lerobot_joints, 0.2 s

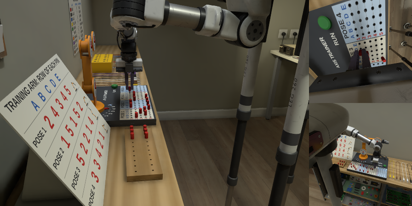R joints -14 102 107 112 85 70 -6, 594 -292 62, 0 -1 -100, -100 0 0, 10. Torso joints 660. Camera 610 815 430, -11 -92 -37, -99 11 1
{"j1.pos": -13.7, "j2.pos": 101.7, "j3.pos": 106.6, "j4.pos": 112.0, "j5.pos": 85.1, "j6.pos": 70.1, "j7.pos": -5.8, "grip.pos": 9, "t1.pos": 659.7}

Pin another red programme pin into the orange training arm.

{"j1.pos": -13.4, "j2.pos": 101.2, "j3.pos": 107.2, "j4.pos": 111.9, "j5.pos": 85.8, "j6.pos": 69.7, "j7.pos": -6.0, "grip.pos": 0, "t1.pos": 659.7}
